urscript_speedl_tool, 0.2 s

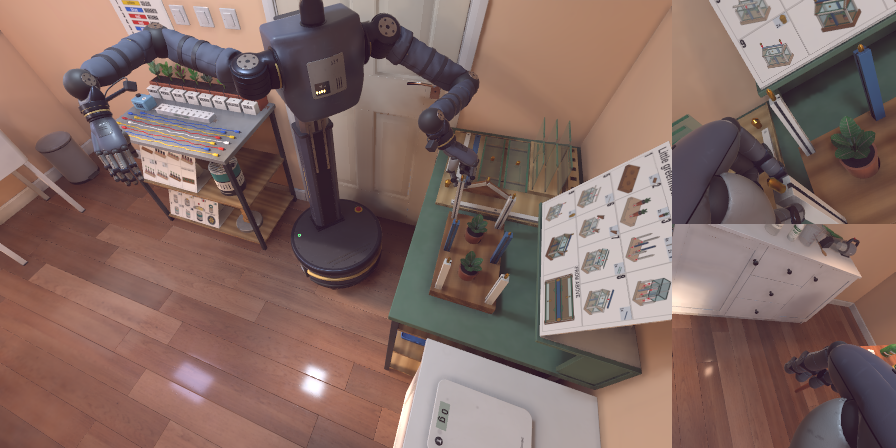R -604 555 673, 0 100 0, 44 0 -90, 96, tips 15 -12 123, 21 106 124, 4 106 125, -13 107 122, -28 104 102. L 335 735 709, 6 98 -20, -93 13 33, 5, tips 15 -32 124, 16 -60 126, 7 -45 63, -10 -43 56, -22 -42 51. Base. Camera 913, -6 79 61, 100 8 0

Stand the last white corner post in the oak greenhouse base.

speedl(in_tool([0.000, 0.000, 0.000, 0.00, 0.00, 0.00]), a=5) # right
rq_move(0) # right
set_thumb([0.000, 0.000, 0.000]) # right
set_index([0.000, 0.000, 0.000]) # right
set_middle([0.000, 0.000, 0.000]) # right
set_ring([0.000, 0.000, 0.000]) # right
set_little([0.000, 0.000, 0.000]) # right
speedl(in_tool([0.020, -0.020, 0.018, -0.13, -0.14, 0.00]), a=5) # left
rq_move(255) # left
set_thumb([0.000, 0.000, 0.000]) # left
set_index([0.000, 0.000, 0.000]) # left
set_middle([0.000, 0.000, 0.000]) # left
set_ring([0.000, 0.000, 0.000]) # left
set_little([0.000, 0.000, 0.000]) # left
set_base([0.000, 0.000, 0.00])
